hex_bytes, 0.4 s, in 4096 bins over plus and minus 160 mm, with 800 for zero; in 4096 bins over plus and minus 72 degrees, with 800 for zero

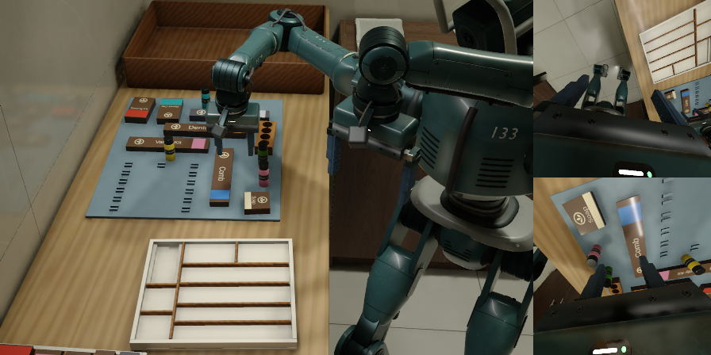R -74 845 1171, 1 99 17, -100 0 5, 58. L 150 608 760, 0 100 0, -80 0 60, 110. Base. Camera 956, 0 62 78, 100 0 0

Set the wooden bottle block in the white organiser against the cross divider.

3C66B38BE80B790822791800800800800800800000800800800
